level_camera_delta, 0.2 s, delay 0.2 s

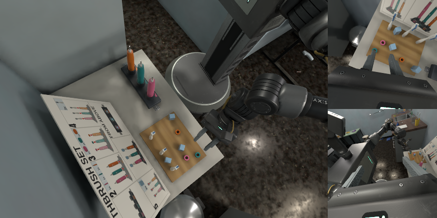R 76 212 688, 68 35 -64, -69 5 -72, 110. L 215 635 111, -38 83 -41, -74 -1 67, 37. Base. Camera 1500, 11 93 34, 99 -12 0

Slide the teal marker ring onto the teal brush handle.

R500500500 L510520473500497500500 B500500500
